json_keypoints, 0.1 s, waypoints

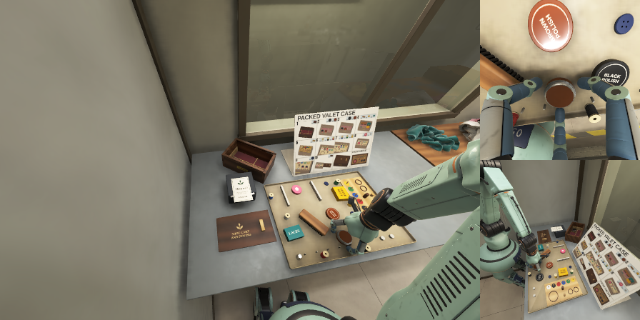R 269 -163 22, 0 1 -100, -45 -89 0, 64, tips 0 -40 146, 34 20 146, -35 20 146. Base. Camera 51 217 665, 66 6 -75, 9 -100 0
{"arm": {"points": [270.0, -163.9, 141.9, 288.4, -125.8, 22.1, 250.4, -200.3, 21.7], "thumb": [0.0, -39.9, 146.4], "index": [34.3, 19.9, 146.4], "middle": [-34.5, 19.9, 146.5]}, "base": [0.0, 0.0, 0.000]}

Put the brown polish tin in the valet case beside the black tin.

{"arm": {"points": [269.8, -164.1, 142.1, 288.1, -126.2, 22.4, 250.8, -199.8, 21.9], "thumb": [0.0, -37.4, 146.4], "index": [32.4, 19.0, 146.4], "middle": [-32.6, 19.0, 146.5]}, "base": [0.2, -1.0, 0.001]}
